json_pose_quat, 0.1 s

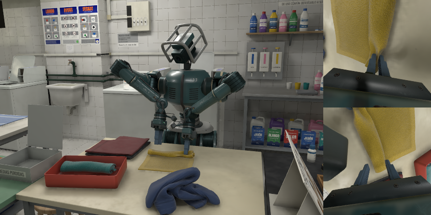R 371 -79 888, 33 -1 -94, 94 -1 33, 46. L 365 74 844, 43 -1 -90, -90 0 -43, 9. Base. Camera 1731 385 1397, -93 -30 -22, -30 95 -2
{"right": {"position": [0.371, -0.079, 0.888], "rotation": [0.121, 0.702, 0.692, 0.117], "gripper": 0.046}, "left": {"position": [0.365, 0.074, 0.844], "rotation": [0.152, -0.690, 0.690, -0.158], "gripper": 0.009}, "base": [0.000, 0.000, 0.000]}

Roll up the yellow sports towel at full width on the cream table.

{"right": {"position": [0.370, -0.078, 0.887], "rotation": [0.127, 0.703, 0.689, 0.119]}, "left": {"position": [0.364, 0.075, 0.842], "rotation": [0.150, -0.691, 0.690, -0.154], "gripper": 0.005}}
